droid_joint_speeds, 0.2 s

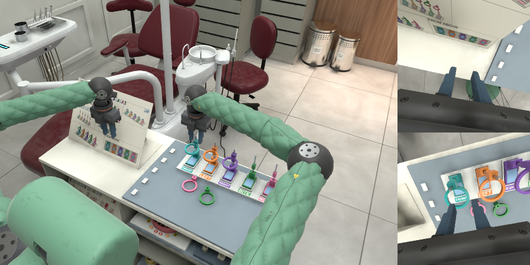R joints 104 10 -101 82 -76 82 -110, 809 163 174, 1 0 -100, 0 -100 0, 31. L joints 106 76 -97 116 97 -96 41, 644 469 200, 0 0 -100, 2 -100 0, 31. Torso joints 570. Base. Camera -75 -323 1055, 68 36 -64, 48 -88 1

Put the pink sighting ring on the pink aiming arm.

[-0.04, 0.24, -0.15, 0.64, -0.16, -0.25, 0.40, 0.69, -0.01, 0.00, 0.00, -0.01, 0.00, 0.01, -0.01, 0.72, 0.001, 0.000, 0.000, 0.00]
